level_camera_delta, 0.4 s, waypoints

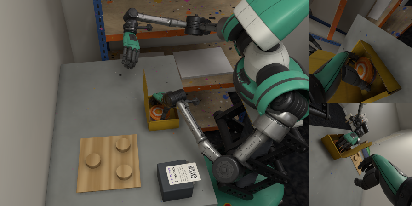R -114 894 1130, -32 87 -39, 41 -24 -88, 32, tips 15 23 124, 21 70 125, 4 70 125, -12 71 122, -27 73 109. L 26 1039 970, -30 95 -3, 14 1 -99, 91, tips 15 6 125, 21 -100 125, 4 -100 126, -12 -95 121, -28 -96 106. Base. Camera 1068, 0 71 70, 100 0 0

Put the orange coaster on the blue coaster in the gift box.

R500500500500500500501t499499500i500500500m500499500r500501500l500500500 L500500500500500500505t500503499i500498500m500496500r500496500l500498499 B500500500
